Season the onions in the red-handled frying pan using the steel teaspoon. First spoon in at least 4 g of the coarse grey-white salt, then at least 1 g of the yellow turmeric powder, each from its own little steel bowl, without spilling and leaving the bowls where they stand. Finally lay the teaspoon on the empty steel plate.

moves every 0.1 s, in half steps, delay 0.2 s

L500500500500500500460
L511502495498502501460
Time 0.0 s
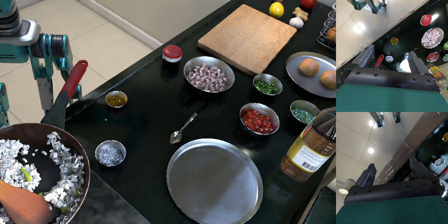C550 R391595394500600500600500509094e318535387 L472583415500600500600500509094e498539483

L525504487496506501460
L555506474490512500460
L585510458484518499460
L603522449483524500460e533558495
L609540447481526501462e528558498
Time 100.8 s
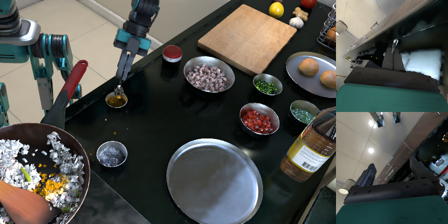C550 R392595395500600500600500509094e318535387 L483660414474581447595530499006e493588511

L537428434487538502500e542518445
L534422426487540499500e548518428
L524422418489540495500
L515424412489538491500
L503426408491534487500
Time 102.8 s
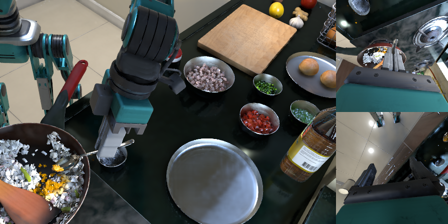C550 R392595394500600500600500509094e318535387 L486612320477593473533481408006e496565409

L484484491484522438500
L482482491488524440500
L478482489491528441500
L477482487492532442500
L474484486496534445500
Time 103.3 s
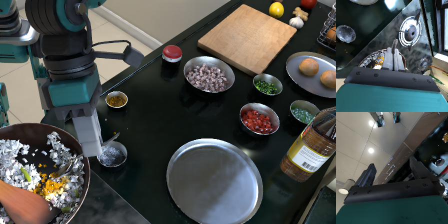C550 R392595394500600500600500509094e318535387 L482607317526587458496457410006e493555410

L474486486498532448500
L479490490500526461500e488504486
L484494494500518476500e502518492
L493498497502508489500
L499500498501502497500
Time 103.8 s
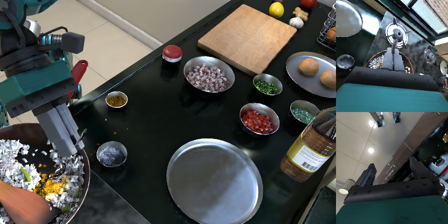C550 R391595394500600500600500509094e318535387 L475603314549566443450467420006e487552406

hold
hold
hold
hold
L512492504501494504500
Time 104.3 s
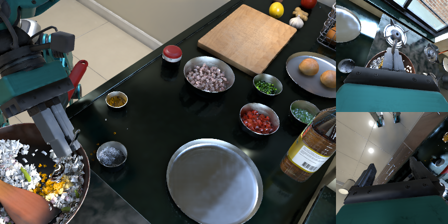C550 R392595395500600500600500509094e318535387 L474603313550563441446470421006e487553405

L527484511500484510500
L550472519497472517500
L570462527495460525500
L586464533494452531500
L594476538494450533500
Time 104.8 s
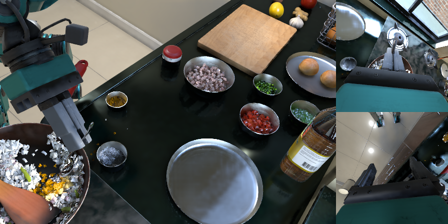C550 R392595394500600500600500509094e318535387 L480600316552567447458466416006e489553407

L602498539492450534500e533510533
L608520540492450534500e534516535
L610540541490452536500e537530533
L610556541489454537500e537538533
L610568541489454537500e532540529
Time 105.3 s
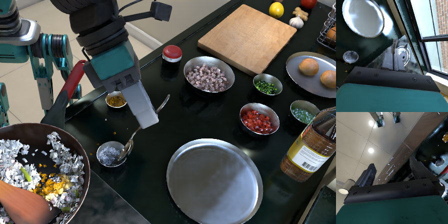C550 R391595395500600500600500509094e318535387 L507596326549581467513455411006e498555416

L604574538488454535500
L590580536486456536500
L577584535484456537500
L562586530483458536500
L549588525483460536500
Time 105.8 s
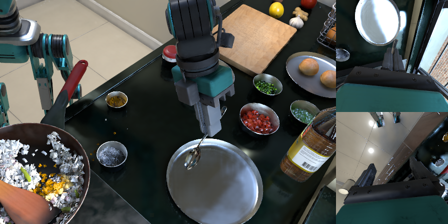C550 R392595394500600500600500509094e318535387 L536615337530592474564460434006e506567424

L531590520483460536500
L516592516482460534500e507534510
L508590512483464531500
L504582509482468527500
L501570504485474520500
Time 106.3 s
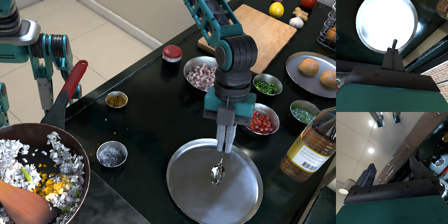C550 R392595394500600500600500509094e318535387 L547640344509594467594481472006e509578427

L499556503489482515500
L498546501491490511500
L499540498493494507500
L499536496498496504500
L499532496
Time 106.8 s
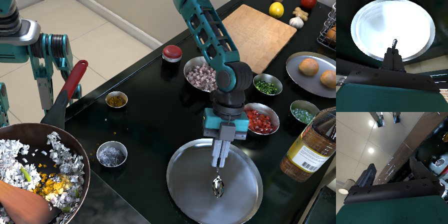C550 R392595394500600500600500509094e318535387 L548659345500590456600497494006e510587429

L498528497500500500500
L499524498
L502514499
hold
hold
